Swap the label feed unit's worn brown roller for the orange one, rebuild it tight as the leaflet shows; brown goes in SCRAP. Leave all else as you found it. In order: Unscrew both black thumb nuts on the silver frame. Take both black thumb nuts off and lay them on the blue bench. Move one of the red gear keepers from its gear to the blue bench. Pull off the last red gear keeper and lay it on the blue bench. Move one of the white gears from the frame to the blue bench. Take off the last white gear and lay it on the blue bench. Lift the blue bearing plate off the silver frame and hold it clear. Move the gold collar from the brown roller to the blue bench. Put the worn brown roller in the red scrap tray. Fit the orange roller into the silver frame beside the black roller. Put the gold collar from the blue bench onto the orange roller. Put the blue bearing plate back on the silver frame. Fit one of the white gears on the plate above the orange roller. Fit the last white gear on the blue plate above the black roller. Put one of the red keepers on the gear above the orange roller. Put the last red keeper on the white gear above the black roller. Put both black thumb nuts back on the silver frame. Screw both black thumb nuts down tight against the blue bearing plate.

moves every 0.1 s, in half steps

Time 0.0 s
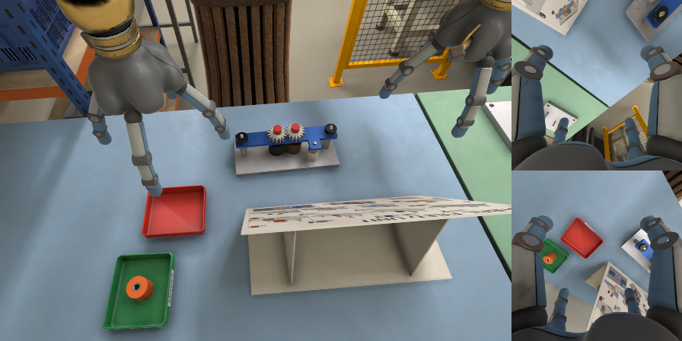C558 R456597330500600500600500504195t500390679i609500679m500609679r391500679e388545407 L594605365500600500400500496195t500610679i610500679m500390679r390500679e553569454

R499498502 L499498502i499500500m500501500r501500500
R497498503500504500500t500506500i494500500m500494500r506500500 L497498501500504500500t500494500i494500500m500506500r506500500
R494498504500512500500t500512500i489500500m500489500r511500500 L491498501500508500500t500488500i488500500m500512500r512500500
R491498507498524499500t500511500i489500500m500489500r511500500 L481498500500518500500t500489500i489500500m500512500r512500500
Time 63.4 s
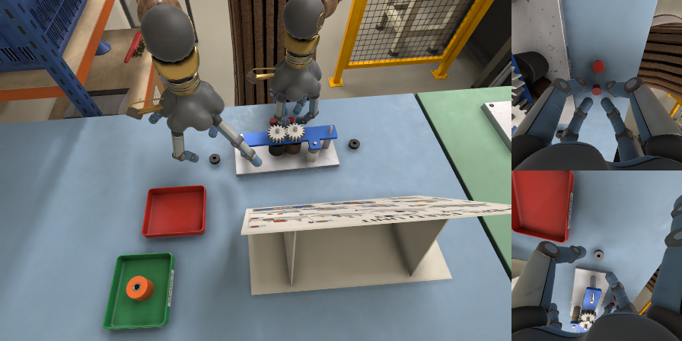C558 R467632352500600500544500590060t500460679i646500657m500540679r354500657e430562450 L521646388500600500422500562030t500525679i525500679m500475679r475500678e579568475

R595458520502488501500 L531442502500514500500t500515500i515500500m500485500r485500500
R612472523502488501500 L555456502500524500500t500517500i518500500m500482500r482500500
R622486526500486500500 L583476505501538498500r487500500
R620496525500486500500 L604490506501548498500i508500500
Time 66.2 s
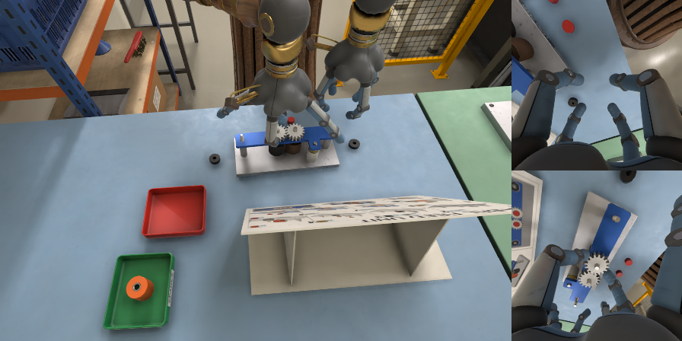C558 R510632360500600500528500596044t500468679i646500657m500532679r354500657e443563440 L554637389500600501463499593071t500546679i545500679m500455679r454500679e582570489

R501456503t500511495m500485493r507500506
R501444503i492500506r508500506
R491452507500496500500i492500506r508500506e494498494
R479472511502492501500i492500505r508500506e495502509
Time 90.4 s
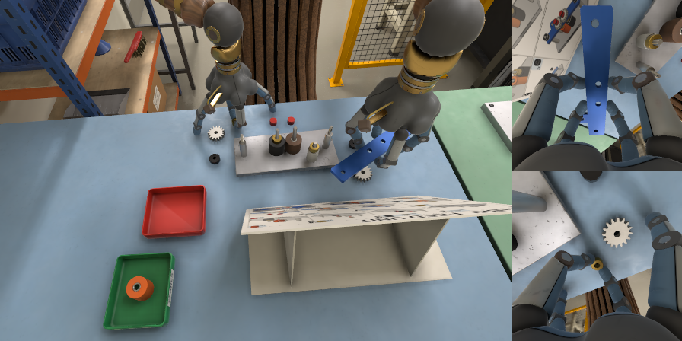C558 R481652387500600500463500593019t500481679i616500677m500520679r385500677e400543440 L567629346500600500401500515055t500538679i537499678m501463679r463501678e590557448

R501498503i500500499
Rt500498500m500502500
R502494501t500498500i501500500m500502500
R502486501t500495500i503500499m500505500r498500499
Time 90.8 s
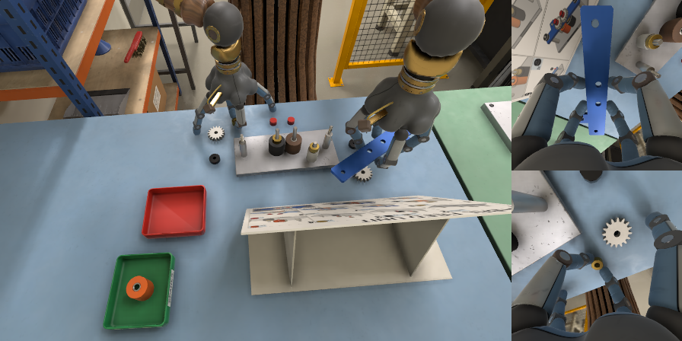C558 R481651387500600500463500593024t500478679i617500676m500522679r385500677e400543440 L567629346500600500401500515055t500538679i537499678m501463679r463501678e590557448

R502476504t500498500i509500496m500502500r490500495
R503454502t500494500i514500493m500506500r482500491
R509432496t500490500i516500491m500510500r480500488e490488489
R527418486t500486500i515500490m500514500r482500488e503494479
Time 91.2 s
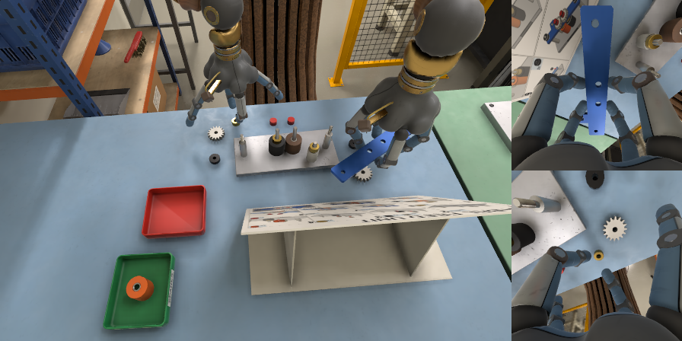C558 R483640386500600500464500593041t500469679i632500668m500530679r367500667e397540439 L567629346500600500401500515055t500538679i537499678m501463679r463501678e590557448

R550414471i514500490r487500490e524502461
R576422455i511500492r491500493e552510440
R595438443i507500494r495500496e576518427
R604462436e593520423
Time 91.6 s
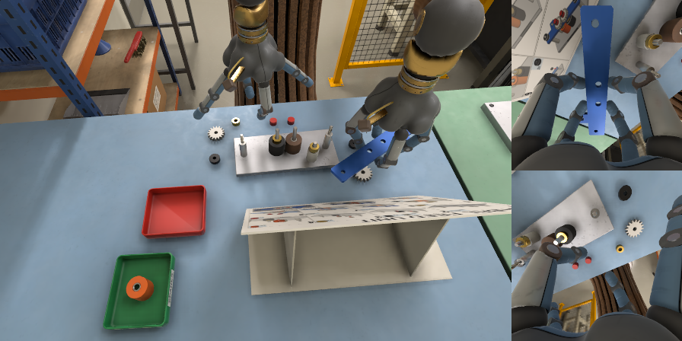C558 R499625375500600500464500593057t500462679i644500659m500538679r355500658e407542428 L567629346500600500401500515055t500538679i537499678m501463679r463501678e590557448

R604484436i501500499r499500499e597518428
R592506443i503500497
R579524454i503500497
R556538468i505500496
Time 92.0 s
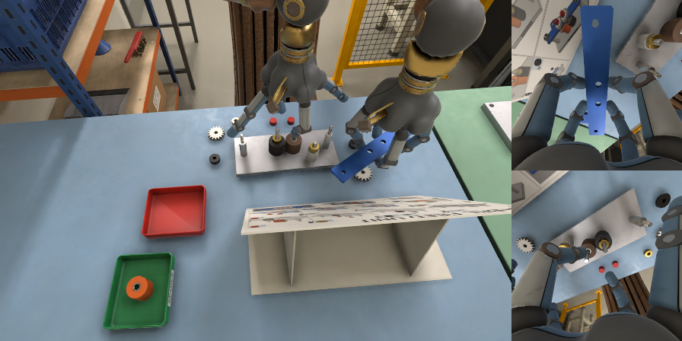C558 R518628363499600501464498593057t500462679i641500662m500538679r355500658e426545414 L567629345500600500401500515055t500538679i537499678m501463679r463501678e590557448

R535548481i503500497
R515542490
R503526499i505500496
R499512502i505500496
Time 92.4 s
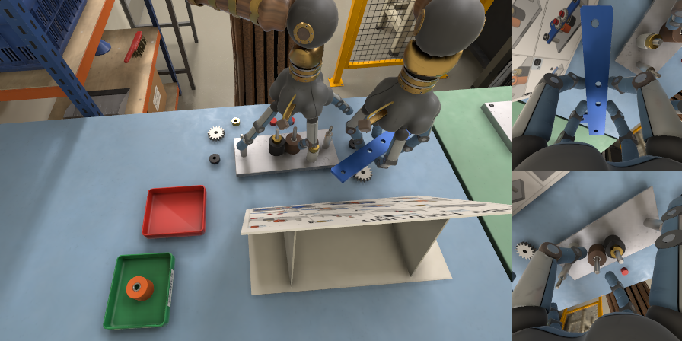C558 R521635361499600501463499593057t500462679i642500661m500538679r354500658e432546412 L567629346500600500401500515055t500538679i537499678m501463679r463501678e590557449

R499504502
hold
hold
R501506503
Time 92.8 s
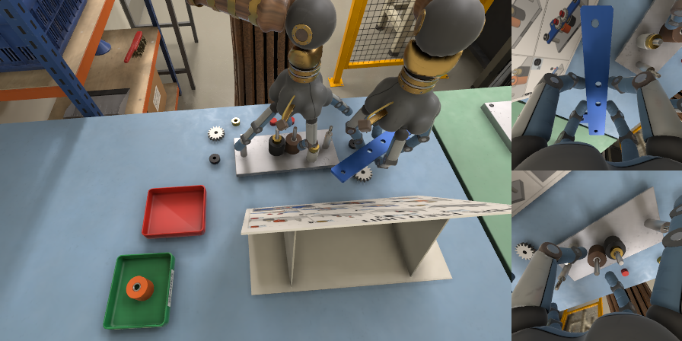C558 R521636361500600500463500593057t500462679i646500657m500538679r354500658e432546413 L567629346500600500401500515055t500538679i537499678m501463679r463501678e590557448

R501514503
R501522503
R502524501
R502520501
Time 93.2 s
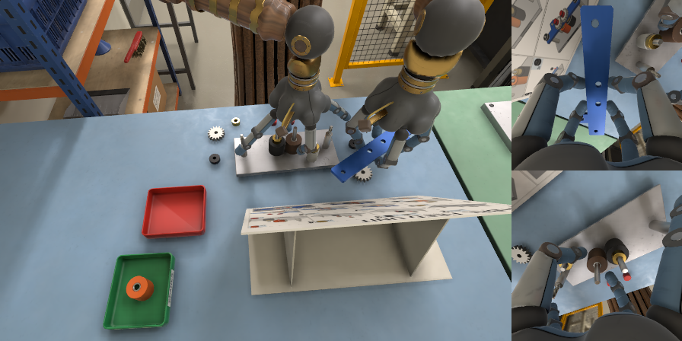C558 R521641361500600500463500593057t500462679i646500657m500538679r354500658e434547413 L567629346500600500401500515055t500538679i537499678m501463679r463501678e590557448

R501510503t500504500m500496500
R501504503t500506500m500494500
R501502503t500506500
Rt500506500m500494500
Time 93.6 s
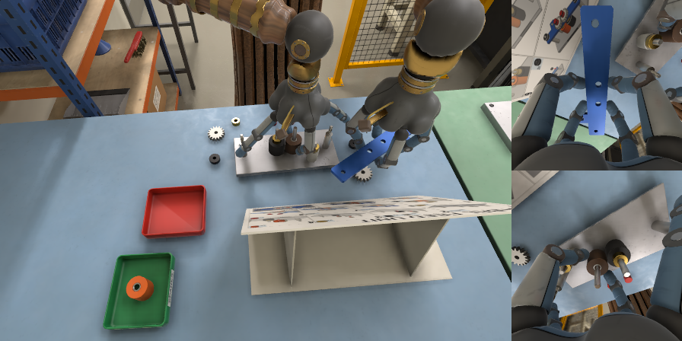C558 R521643361500600500463500593046t500468679i646500657m500533679r354500658e434548414 L567629346500600500401500515055t500538679i537499678m501463679r463501678e590557448

Rt500506500m500494500
Rt500506500m500494500
Rt500506499m500494499
R501496503t500503498i499500500m500496498
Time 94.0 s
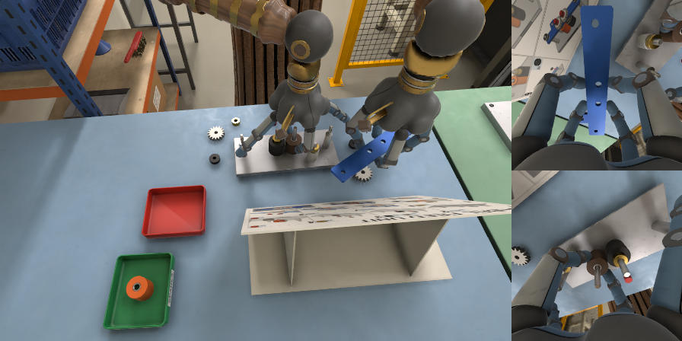C558 R521642361500600500463500593037t500473680i646500657m500529680r354500658e434548414 L567629346500600500401500515055t500538679i537499678m501463679r463501678e590557448

R501488503t500506496i497500503m500490495r504500503
R501474503t500510494i493500506m500485492r508500506
R501452503t500511495i492500506m500484492r508500506
R501432503501500498500i491500507r508500506
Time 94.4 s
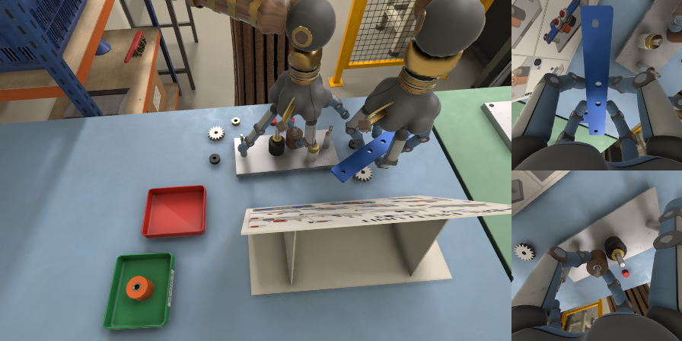C558 R521635361500600500463500593035t500473679i636500666m500528679r362500664e432547413 L567629346500600500401500515055t500538679i537499678m501463679r463501678e590557448

R501420503i492500506r508500506
R501414503500500500500r508500505e489484487
R499412502i499500501r508500505e491484483
R497418501502502501500r508500505
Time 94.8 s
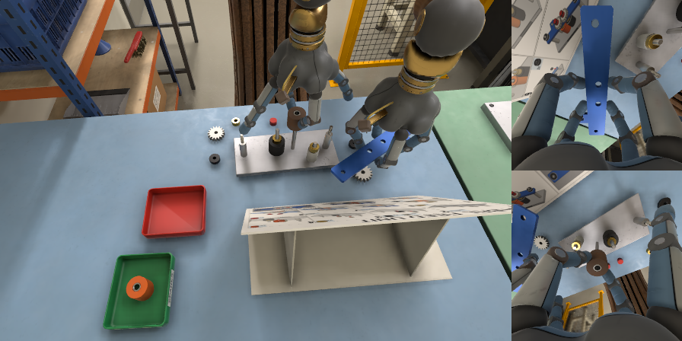C558 R521617361501600499464501593035t500473679i629500671m500528679r371500670e428543411 L567629346500600500401500515055t500538679i537499678m501463679r463501678e590557448

R485432491502506501500r508500505
R467450480502512501500r508500504
R442472465500522500500i499500500r509500504
R420488454500530500500
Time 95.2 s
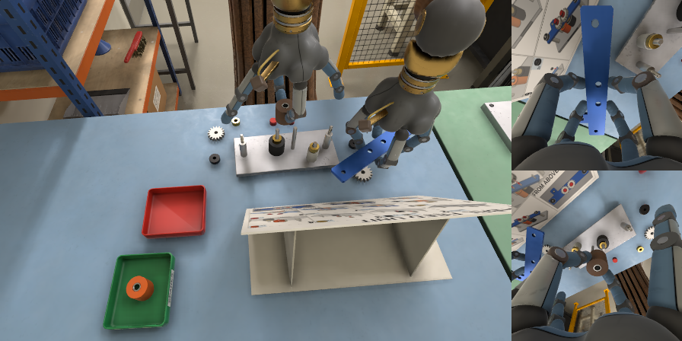C558 R511608355501600499476501597035t500473679i628500671m500528679r381500675e423540410 L567629346500600500401500515055t500538679i537499678m501463679r463501678e590557448

R404496442502536501500
R395498435502538501500i495500503r502500502
R389498432499540502500i493500504
R390502434499540502500
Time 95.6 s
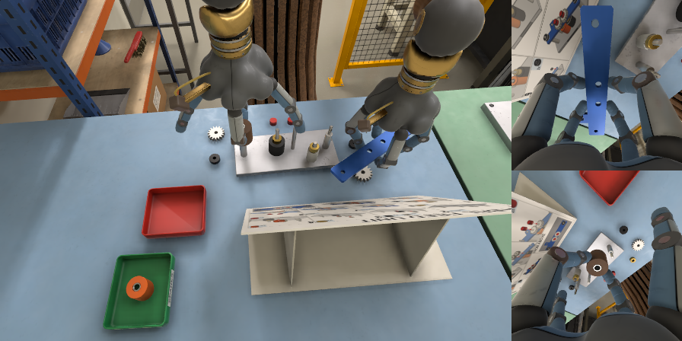C558 R487608340501600500505500600035t500473679i623500674m500528679r384500677e415539415 L567629346500600500401500515055t500538679i537499678m501463679r463501678e590557449

R392512435499540502500
R393524434499540502500i497500501
R393544434499540502500
R395560437499538502500i497500501
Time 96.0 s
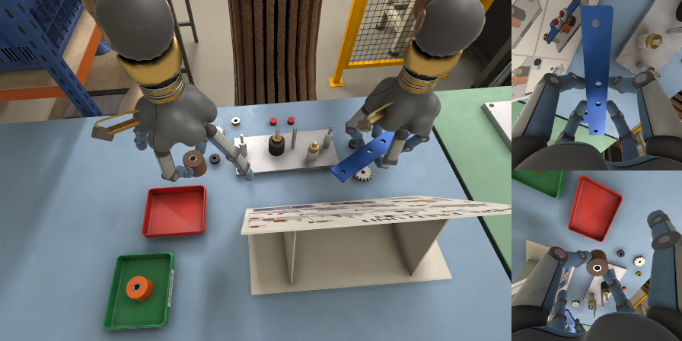C558 R466614327501600501532499595035t500473679i620500675m500528679r384500677e411538416 L567629346500600500401500515055t500538679i537499678m501463679r463501678e590557449

R411574447497532501500i496500501
R431578456497526501500
R454570472496518502500
R476556486496510502500
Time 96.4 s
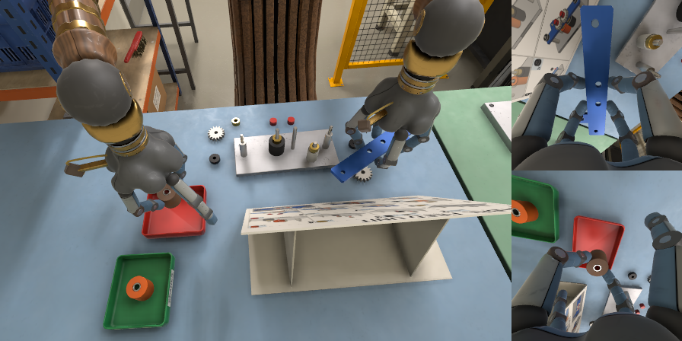C558 R449632316501600501551498586035t500473679i616500677m500528679r384500677e415538413 L567629345500600500401500515055t500538679i537499678m501463679r463501678e590557449

R492538498496504502500
R501520503
R502508504
hold
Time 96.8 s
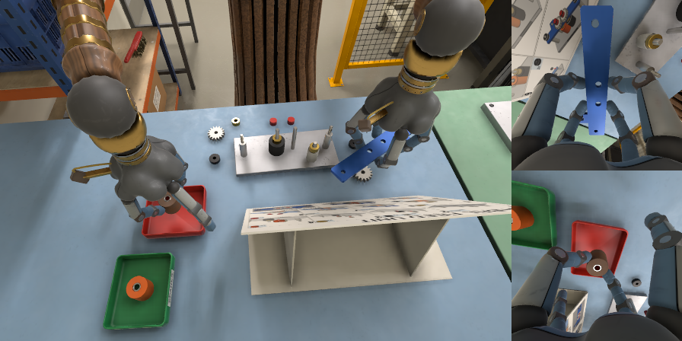C558 R449637316500600500552500585035t500473679i616500677m500528679r384500677e417539413 L567629346500600500401500515055t500538679i537499678m501463679r463501678e590557449

hold
hold
R502504504
R502514504
R502528504
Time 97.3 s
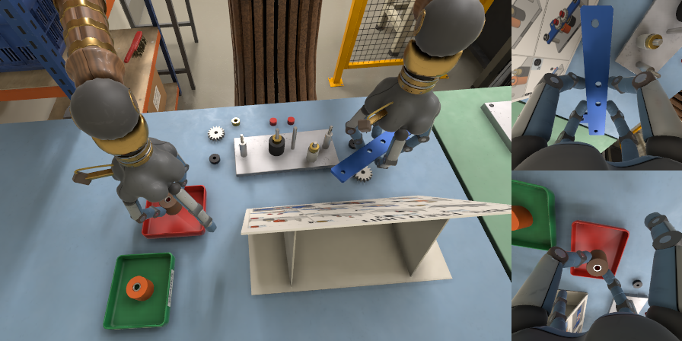C558 R449638316500600500552500586035t500473679i616500677m500528679r384500677e418539412 L567629346500600500401500515055t500538679i537499678m501463679r463501678e590557449

R501536503
R502530501
R501518503
R501506503
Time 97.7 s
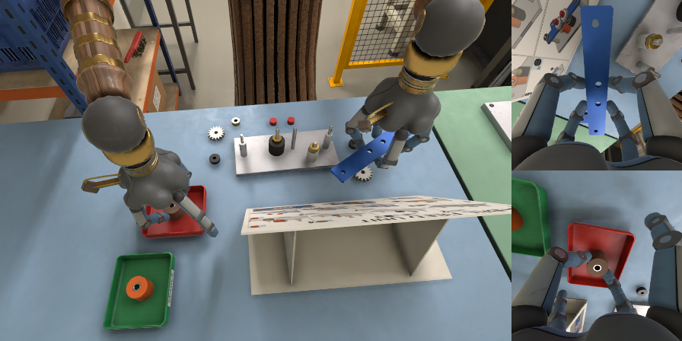C558 R449645316500600500552500586035t500473679i616500677m500528679r384500677e421540411 L567629345500600500401500515055t500538679i537499678m501463679r463501678e590557449

R502500504
hold
hold
R501498503t500508496m500489495 L502484492500512500500
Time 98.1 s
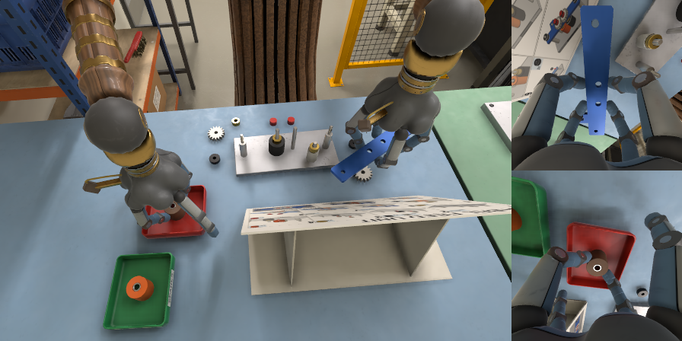C558 R449646316500600500552500586035t500473679i616500677m500528679r384500677e421540411 L567629346500600500401500515055t500538679i537499678m501463679r463501678e590557449

Rt500503499m500496499 L503472479500528500500
Rt500499500m500501500 L503458464500544500500
R501496503t500499500m500501500 L502452457500554500500
R501494503t500498500m500502500 L504446458500552500500
